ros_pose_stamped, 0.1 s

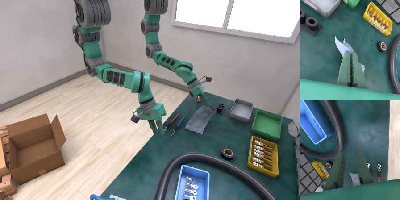R 416 -300 899, 42 3 -91, -90 -5 -42, 24. L 503 63 876, 70 4 -71, 31 -92 25, 3. Base. Camera 677 -754 1439, -47 67 -57, 81 59 3
right_pose: {position: {x: 0.4161, y: -0.3002, z: 0.8985}, orientation: {x: -0.710, y: 0.670, z: -0.147, w: 0.160}}
right_gripper: {position: 0.0243}
left_pose: {position: {x: 0.5026, y: 0.0626, z: 0.8757}, orientation: {x: 0.904, y: 0.193, z: 0.377, w: 0.058}}
left_gripper: {position: 0.0027}
base: {forward: 0.0000, left: 0.0000, turn_left: 0.000}

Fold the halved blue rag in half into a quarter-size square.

right_pose: {position: {x: 0.4161, y: -0.3003, z: 0.8986}, orientation: {x: -0.710, y: 0.670, z: -0.147, w: 0.160}}
left_pose: {position: {x: 0.5091, y: 0.0456, z: 0.8807}, orientation: {x: 0.918, y: 0.109, z: 0.382, w: 0.024}}
left_gripper: {position: 0.0042}
